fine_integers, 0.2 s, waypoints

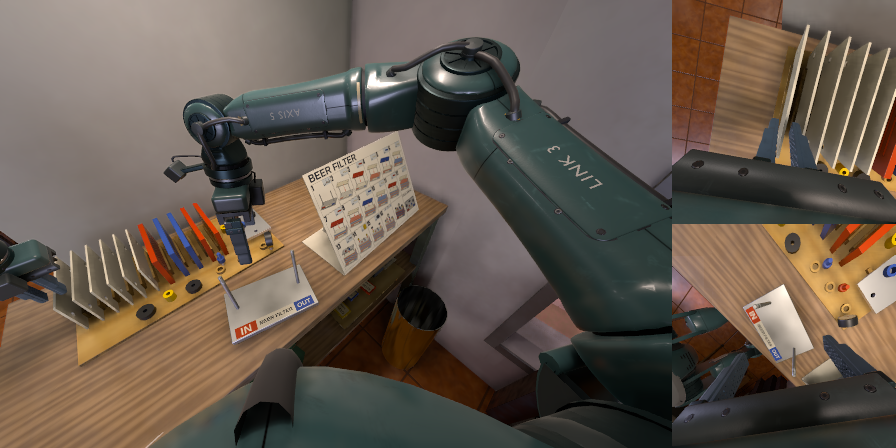R 447 85 194, -8 6 -100, 100 3 -7, 104. L 466 486 106, 22 14 -97, 51 -86 -1, 17. Base. Camera 111 -18 503, 73 -16 -67, -21 -98 0
44656,8540,19419,-21300,-21804,201,10400,46576,48636,10585,-29374,-7973,-3789,1662,0,0,0

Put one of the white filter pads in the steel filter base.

45471,8631,20195,-22579,-19551,344,10400,46598,48518,9167,-29335,-8153,-3801,1662,-6,2,1
